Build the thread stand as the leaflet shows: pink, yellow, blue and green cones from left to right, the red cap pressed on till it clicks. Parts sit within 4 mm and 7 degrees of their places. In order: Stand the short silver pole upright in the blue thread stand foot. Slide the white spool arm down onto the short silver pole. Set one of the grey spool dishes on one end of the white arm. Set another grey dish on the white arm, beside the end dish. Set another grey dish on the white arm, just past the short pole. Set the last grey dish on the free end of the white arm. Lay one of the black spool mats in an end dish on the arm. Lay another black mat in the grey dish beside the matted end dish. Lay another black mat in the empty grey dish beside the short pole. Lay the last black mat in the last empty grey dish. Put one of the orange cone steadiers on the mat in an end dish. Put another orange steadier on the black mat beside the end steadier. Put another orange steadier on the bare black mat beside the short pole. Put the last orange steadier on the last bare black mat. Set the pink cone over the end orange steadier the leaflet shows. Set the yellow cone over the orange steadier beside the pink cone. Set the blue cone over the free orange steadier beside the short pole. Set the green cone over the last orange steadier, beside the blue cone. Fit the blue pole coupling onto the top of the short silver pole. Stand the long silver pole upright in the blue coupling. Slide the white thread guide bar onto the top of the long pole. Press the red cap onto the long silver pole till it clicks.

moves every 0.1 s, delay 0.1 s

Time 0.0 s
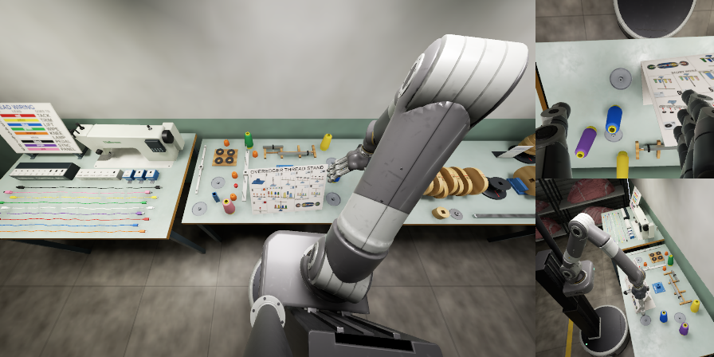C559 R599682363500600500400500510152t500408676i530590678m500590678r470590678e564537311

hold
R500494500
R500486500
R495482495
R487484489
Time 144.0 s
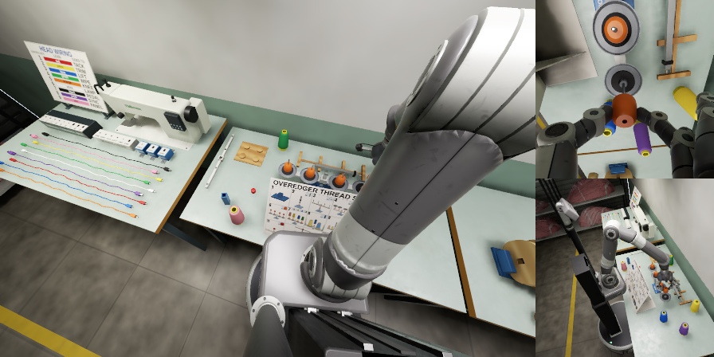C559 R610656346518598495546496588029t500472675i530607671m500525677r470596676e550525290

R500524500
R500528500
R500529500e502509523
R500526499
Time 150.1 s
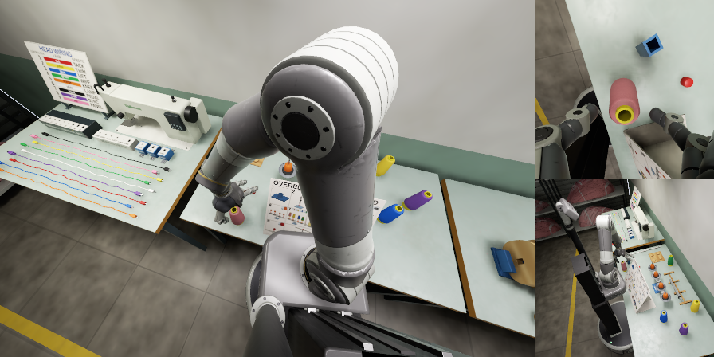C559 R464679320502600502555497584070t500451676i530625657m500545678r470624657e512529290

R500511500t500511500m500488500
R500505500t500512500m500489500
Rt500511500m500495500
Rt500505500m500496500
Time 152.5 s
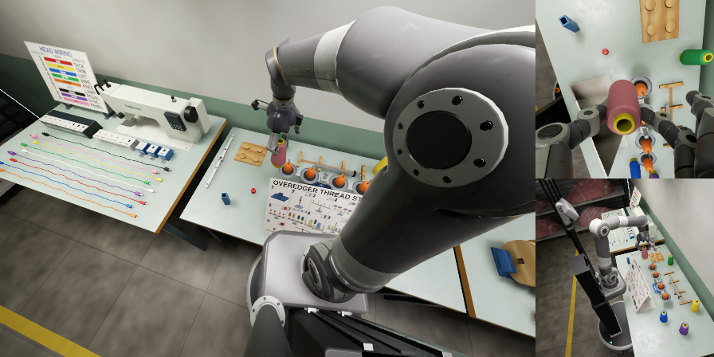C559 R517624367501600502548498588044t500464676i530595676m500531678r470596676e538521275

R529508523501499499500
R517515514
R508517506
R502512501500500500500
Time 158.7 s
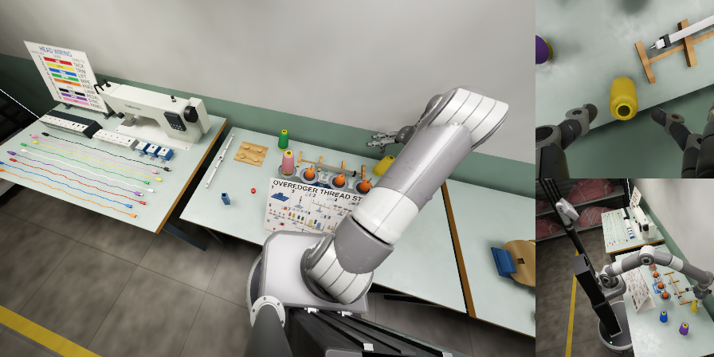C559 R655675386498600502427497569075t500449676i530622660m500547678r470624657e595562320

R500516500t500511500m500488500
R500511500t500512500m500488500
R500505500t500512500m500495500
Rt500505500m500495500
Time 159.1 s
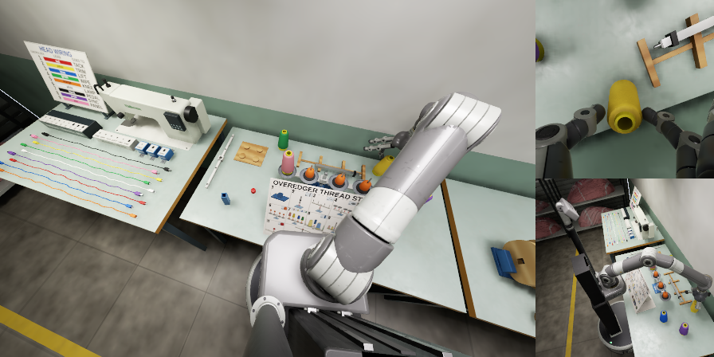C559 R655682386498600502427497568048t500462676i530622660m500533678r470624657e597566322

Rt500501500m500499500
Rt500503499i500502498m500491498r500498502
Rt500508498i500498502m500485496r500493506
R500498500t500512497i500494505m500481494r500493506
R499490500i500492506m500482495r500492506
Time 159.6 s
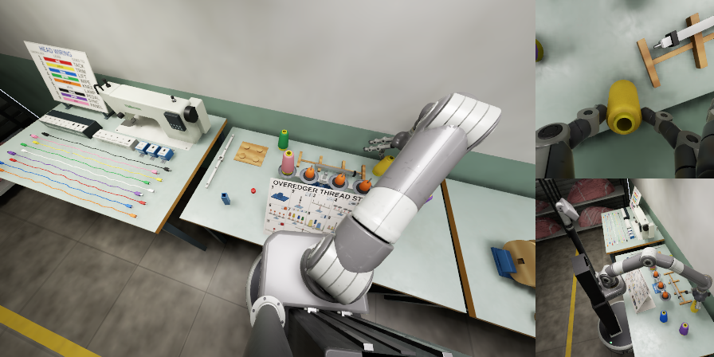C559 R655682386498600502427497568044t500464676i530619662m500531678r470619662e596566322

R497479500t500513497i500492506m500482495r500492506
R486469497i500494504r500492506
R474464493500501500500i500498501r500492505
R463462491500503500500r500492505
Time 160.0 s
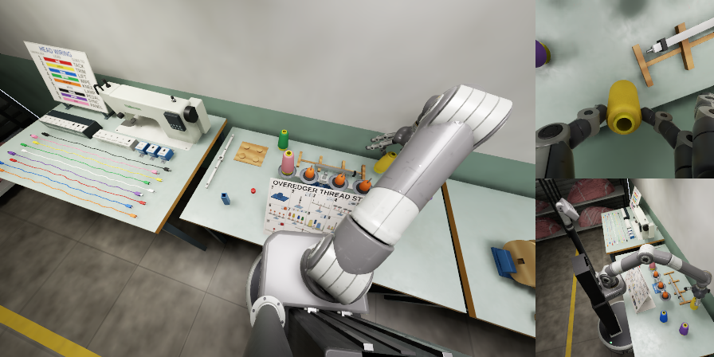C559 R651672385498600502427497569044t500464676i530607671m500531678r470611668e593560319

R457463490500506500500i500503498r500492505
R452465490499507500500r500492505
R450467489499507500500
R450469489499507500500
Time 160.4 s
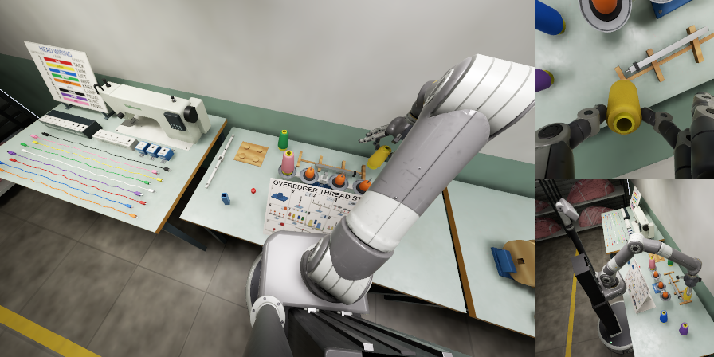C559 R629654380499600503434497575044t500464676i530605672m500531678r470601674e575540309

R450470489499507500500
R449470489499507500500
R448471489499507500500
R447472489499507500500
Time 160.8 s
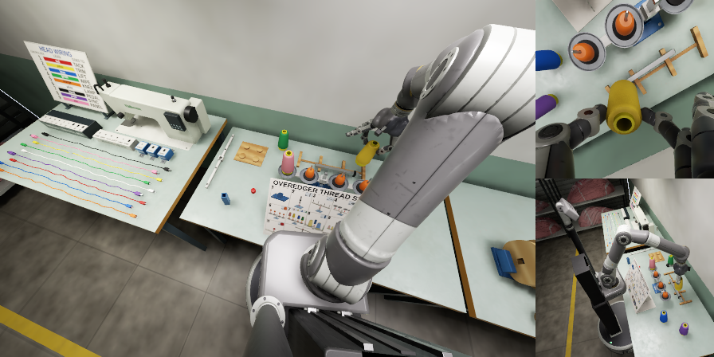C559 R607641376501600503443498582044t500464676i530605672m500531678r470599675e561529297

R447473490499507500500
R447474490499507500500
R445476490499507500500
R445478491499507500500
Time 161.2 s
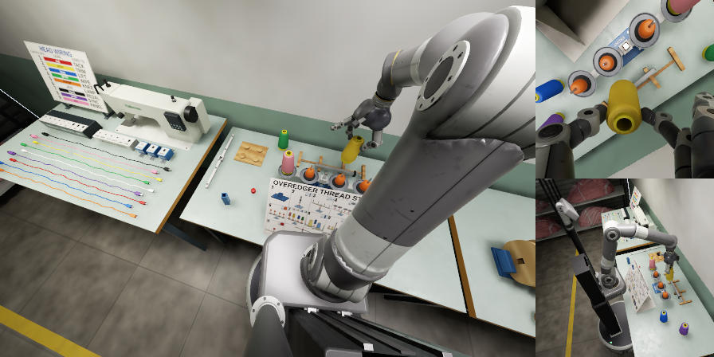C559 R583630372502600503452499588044t500464676i530606672m500531678r470599675e550523284

R444481491499507500500
R444485491499507500500
R446491491499506500500
R454502492499504500500
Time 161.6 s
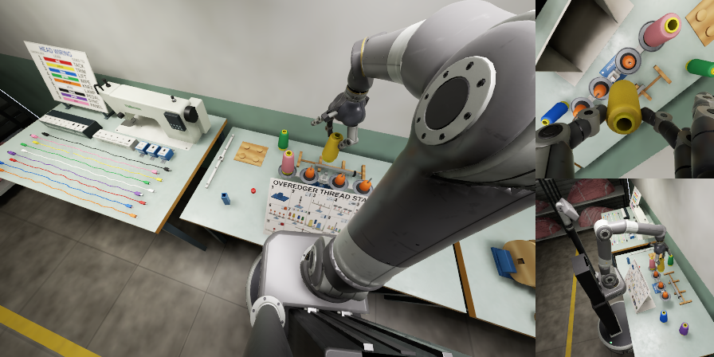C559 R559623368504600502461500592044t500464676i530606672m500531678r470599675e543521275

R465511495
R480517498500501501500
R492517499
R498511499
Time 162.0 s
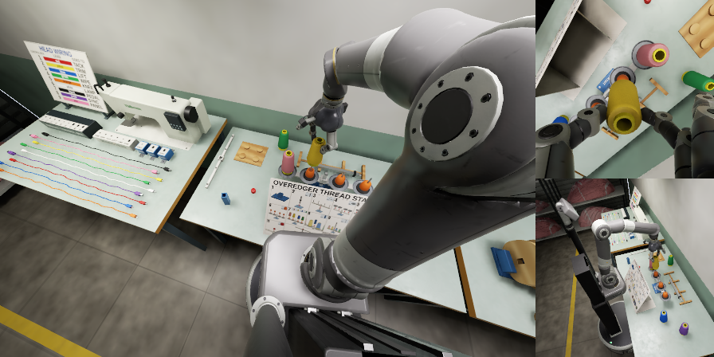C559 R549630366504600501463500593044t500464676i530606672m500531678r470599675e542521275

hold
hold
hold
R502508501
R503517501
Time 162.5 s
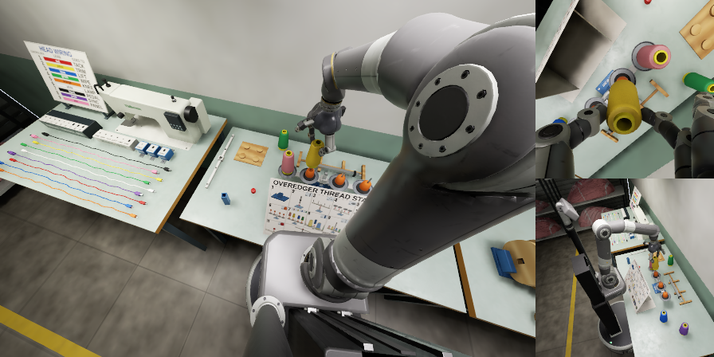C559 R548631367503600502463500593044t500464676i530606672m500531678r470599675e542521276

R503523500499500500500
R502525499
R501527499
R501529499
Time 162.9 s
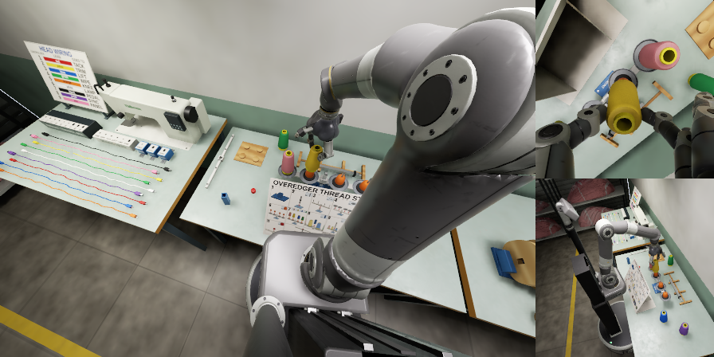C559 R549641366503600500463501593044t500464676i530606672m500531678r470599675e543522282

R501527500
R501525500
R501518500
R500512499
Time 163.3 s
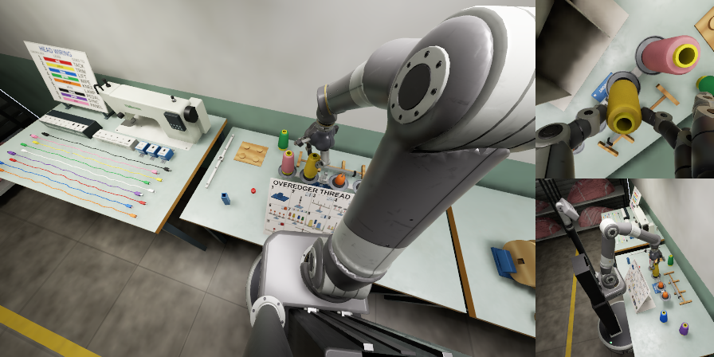C559 R550652366503600500463501593044t500464676i530606672m500531678r470599675e544524287

R500505499
hold
hold
Rt500509498i500502499m500486497
R500500500t500503499i500501500m500495499
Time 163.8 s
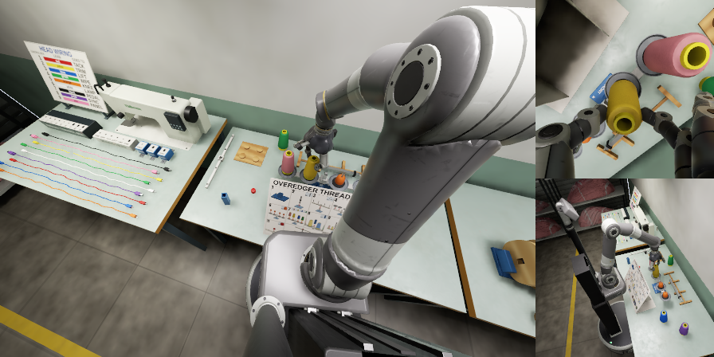C559 R550655366503600501463501593044t500464676i530607671m500532678r470599675e544524289

R500499500t500499500m500501500
Rt500498500m500502500
R500499500t500497500m500503500
R500496500t500496500m500504500
R500488500t500488500i500509494m500512500r500512492
R502480499t500481500i500507495m500519500r500515491
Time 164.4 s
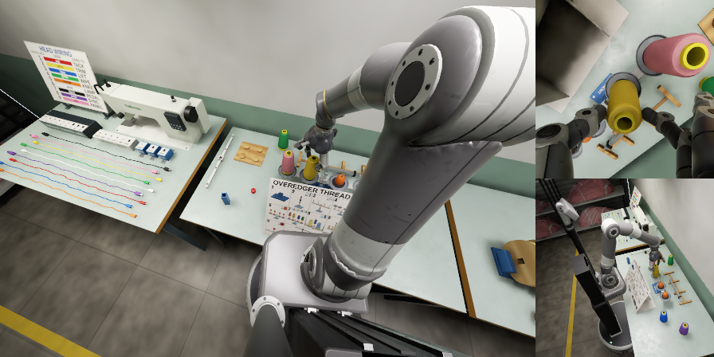C559 R550654366503600501463501593053t500460676i530606672m500536678r470600675e544524287

R512476495t500481500i500513490m500520500r500516490
R524476491i500508494r500514490
R538480487500502500500i500508494r500507494
R549487483500503500500r500505496
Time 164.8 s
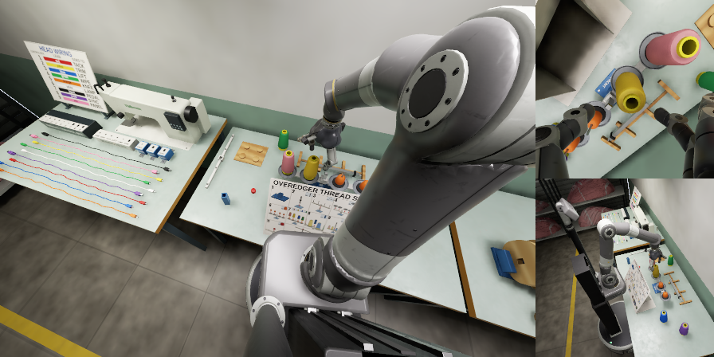C559 R557644364503600501463500593092t500441676i530615666m500557678r470618663e545521279

R554496480500504501500i500505496r500505496
R554502478500505501500i500505495
R553506478500505500500i500505495r500504496
R553508477500505500500i500505496
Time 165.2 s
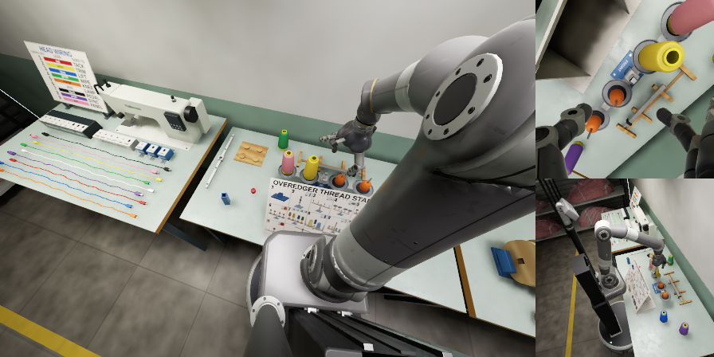C559 R580642354502600502469499595095t500440676i530619662m500558678r470623659e547521276

R553511476500505500500i500503497
R552513475500505500500i500503497
R550513474500504500500i500505496
R549514473500504500500i500503497
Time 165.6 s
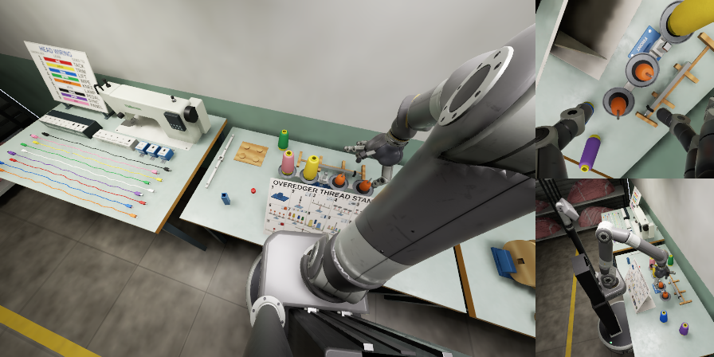C559 R601647345501600502476498597095t500440676i530618662m500558678r470624657e552522278

R549515473501505500500
R549516471500505500500i500505496
R547517470500505500500i500507494
R544519471501504500500
